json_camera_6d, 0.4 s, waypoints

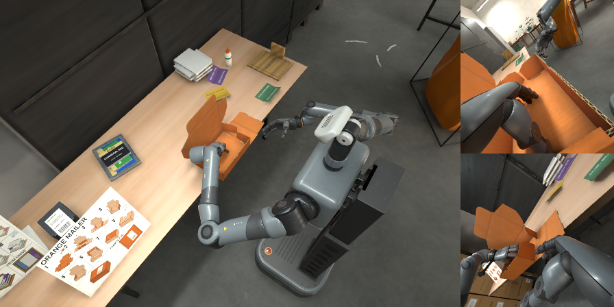R 217 -98 1550, -58 68 -44, -77 -29 57, 89, tips 16 -6 124, 28 100 125, 6 99 125, -17 99 121. L -55 27 1527, 4 48 88, -53 76 -38, 96, tips 17 13 122, 29 -106 123, 6 -107 125, -18 -107 121. Base. Camera 2237, -4 -51 -86
{"right": {"position": [0.217, -0.098, 1.550], "rotation": [-0.261, -0.670, -0.695, -0.771, -0.288, 0.568], "gripper": 0.089, "thumb": [0.016, -0.006, 0.124], "index": [0.028, 0.100, 0.125], "middle": [0.006, 0.099, 0.125], "ring": [-0.017, 0.099, 0.121]}, "left": {"position": [-0.055, 0.027, 1.527], "rotation": [0.846, 0.451, -0.285, -0.532, 0.756, -0.383], "gripper": 0.096, "thumb": [0.017, 0.013, 0.122], "index": [0.029, -0.106, 0.123], "middle": [0.006, -0.107, 0.125], "ring": [-0.018, -0.107, 0.121]}, "base": [0.000, 0.000, 0.000]}

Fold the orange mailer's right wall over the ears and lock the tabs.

{"right": {"position": [0.209, -0.069, 1.598], "rotation": [-0.263, -0.673, -0.691, -0.771, -0.284, 0.570], "gripper": 0.093, "thumb": [0.016, -0.008, 0.124], "index": [0.029, 0.102, 0.125], "middle": [0.006, 0.102, 0.125], "ring": [-0.018, 0.101, 0.121]}, "left": {"position": [-0.056, 0.032, 1.537], "rotation": [0.847, 0.439, -0.299, -0.529, 0.749, -0.400], "gripper": 0.096, "thumb": [0.016, 0.011, 0.123], "index": [0.029, -0.105, 0.124], "middle": [0.006, -0.108, 0.125], "ring": [-0.018, -0.107, 0.121]}, "base": [0.000, 0.000, 0.000]}
